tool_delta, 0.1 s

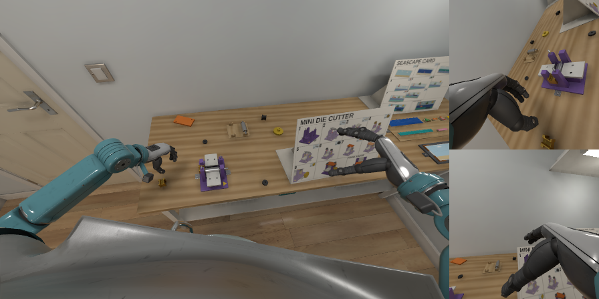R 294 342 234, -58 64 50, 35 -35 87, 96, tips 15 -12 123, 21 106 124, 4 106 125. L -218 538 309, 0 100 0, -44 0 -90, 44, tips 15 -17 124, 24 -76 126, 7 -77 125. Base. Camera 1552, 0 82 58, 100 0 0

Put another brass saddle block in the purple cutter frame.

R500500500 L485512510500500482499t500500500i500500500m500501500 B500500500
